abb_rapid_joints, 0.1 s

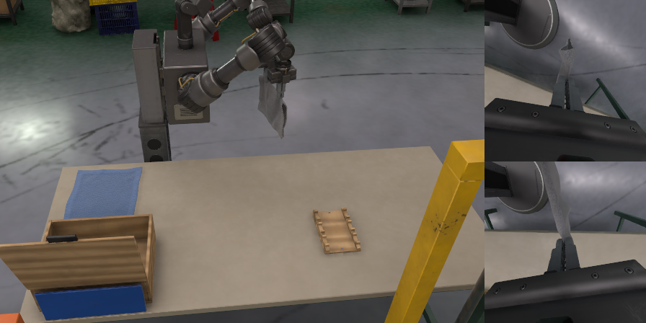R joints 138 22 -114 119 -64 36 82, 432 -153 253, 0 0 -100, 97 24 0, 4. L joints 130 0 -97 106 -70 36 124, 399 -17 253, 0 0 -100, 97 24 0, 4. Torso joints 642. Base. Camera 62 -1811 1259, 10 77 -63, 99 -12 1
T_ROB_R: MoveAbsJ [137.9,21.8,-113.9,118.8,-64.4,36.3,82.0], vmax, fine, tool0;
T_ROB_R: g_MoveTo 3.9;
T_ROB_L: MoveAbsJ [130.1,-0.1,-97.2,105.7,-70.4,36.5,123.8], vmax, fine, tool0;
T_ROB_L: g_MoveTo 3.9;
Set_torso [642.2];
Set_base [0.0,0.0,0.0];

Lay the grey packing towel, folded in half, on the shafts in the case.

T_ROB_R: MoveAbsJ [138.0,22.0,-113.8,119.2,-64.3,36.3,82.0], vmax, fine, tool0;
T_ROB_R: g_MoveTo 0.0;
T_ROB_L: MoveAbsJ [130.2,-0.3,-97.1,105.7,-70.5,36.5,124.2], vmax, fine, tool0;
T_ROB_L: g_MoveTo 0.0;
Set_base [-3.1,0.1,-1.9];
